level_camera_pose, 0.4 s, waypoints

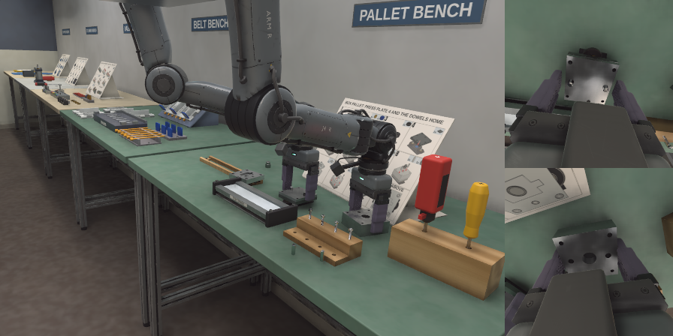R 290 386 876, 0 100 0, 34 0 -94, 80. L 142 371 1027, 0 100 0, 59 0 -81, 84. Base. Camera 408, 1 29 96, 100 -4 0
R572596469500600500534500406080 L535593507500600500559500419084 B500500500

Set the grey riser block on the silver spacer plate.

R565590477500600500540500408070 L534583513500600500560500420044
